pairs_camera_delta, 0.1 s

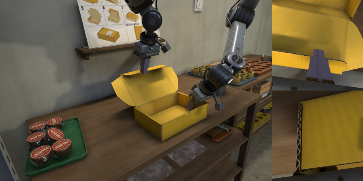R 251 71 780, -26 60 76, -83 26 -49, 14. L 33 -88 726, -10 80 59, -83 26 -49, 0. Base. Camera 390, -7 -93 -36

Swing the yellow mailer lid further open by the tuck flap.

R: position x=+5 y=+8 z=+10 rotation rx=+2.3 ry=-0.8 rz=+0.4 grip=-4 | L: position x=-11 y=+16 z=+29 rotation rx=+0.0 ry=-0.1 rz=+0.0 | base forward=+0 left=+0 turn_left=+0.0
